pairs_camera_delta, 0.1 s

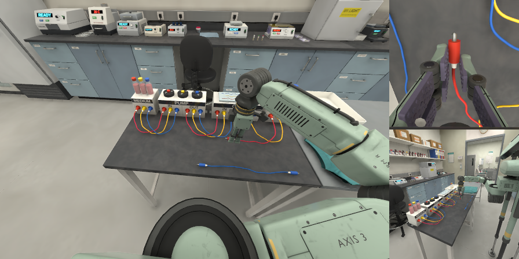R 168 34 552, -1 68 73, 16 -72 68, 12. Base. Head 5 47. Camera 509, 0 -68 -73

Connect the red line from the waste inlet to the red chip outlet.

position x=+11 y=-14 z=+12 rotation rx=+0.0 ry=+7.2 rz=+7.0 grip=-12 | base forward=+0 left=+0 turn_left=+0.0
